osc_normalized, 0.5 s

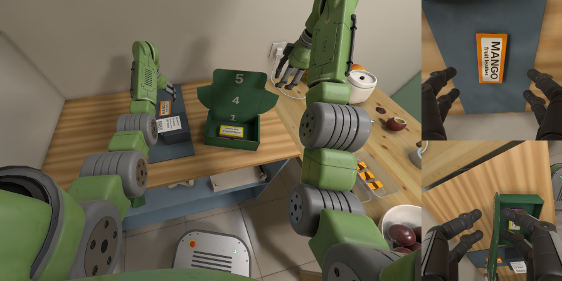R 672 -178 269, 14 14 -98, -99 1 -14, 28, tips 18 -22 147, 18 22 147, -18 22 146, -18 -22 147. L 715 341 83, 17 5 -98, -26 97 0, 103, tips 19 59 147, 18 -60 147, -18 -59 147, -18 59 147. Base. Head 8 56. Camera 106 10 666, 55 8 -83, 14 -99 0

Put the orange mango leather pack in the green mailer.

[0.000, 0.000, 0.000, 0.000, 0.000, 0.000, 0.56, 0.000, 0.000, 0.000, 0.000, 0.000, 0.000, 0.000, 0.000, 0.000, 0.000, 0.000, 0.000, 0.021, 0.007, -0.206, 0.000, 0.000, 0.000, -0.18, 0.000, -0.048, 0.001, 0.000, 0.078, 0.000, 0.000, 0.075, 0.000, 0.000, -0.078, 0.000, 0.000, 0.000, 0.000, 0.000, 0.000]
